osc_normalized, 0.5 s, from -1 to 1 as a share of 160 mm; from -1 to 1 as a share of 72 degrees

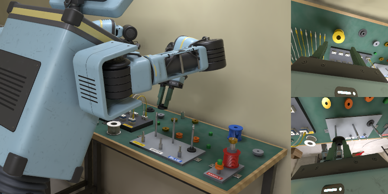R 460 -95 148, -41 -8 -91, 19 -98 0, 20. L 628 276 160, 0 1 -100, 0 -100 -1, 72. Base. Camera -593 -968 605, 70 64 -30, 68 -73 3

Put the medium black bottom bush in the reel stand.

[-0.136, 0.045, -0.036, 0.000, 0.000, 0.000, 1.00, 0.000, 0.000, 0.000, 0.000, 0.000, 0.000, -0.31, 0.000, 0.000, 0.000]
